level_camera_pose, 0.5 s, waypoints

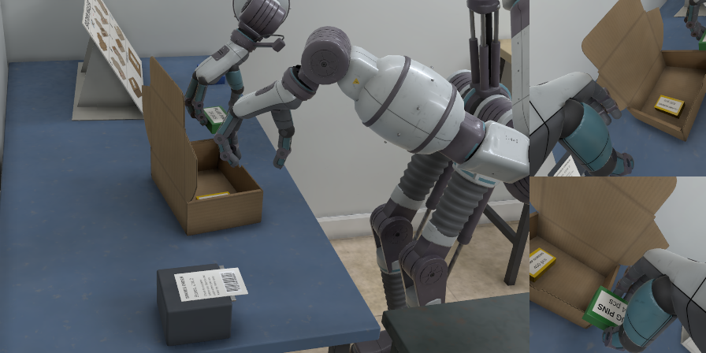R -70 741 1618, 1 100 1, -92 1 -40, 50, tips 22 21 153, 30 91 155, 6 91 155. L 25 668 1279, 1 100 0, 98 -1 -19, 62, tips 21 -17 153, 30 -99 155, 6 -99 154. Base. Camera 877, 3 49 87, 100 -6 0
R483685654501600501408501460050t500500500i500500500m500500500 L506667570501600500598499481062t500500500i500500500m500500500 B500500500

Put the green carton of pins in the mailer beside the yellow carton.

R477688625500600500408500460035t501513498i500492499m500495499 Li500499500
